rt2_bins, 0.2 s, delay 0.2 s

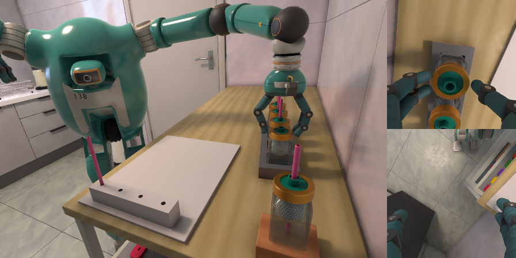R 394 -193 303, 0 0 -100, 0 100 0, 126, tips 0 -75 146, 12 74 147, -12 74 147. L 559 498 122, -1 0 -100, -47 -88 0, 58, tips 0 37 145, 12 -37 146, -12 -38 146. Base. Camera 981 178 337, -90 20 -38, 25 96 -8

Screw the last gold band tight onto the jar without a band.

0 128 128 128 128 128 128 0 128 128 128 128 128 128 128 128 128 128 128 128 128 128 210 134 128 128 128 128 128 128 128 128 128 128 128 128
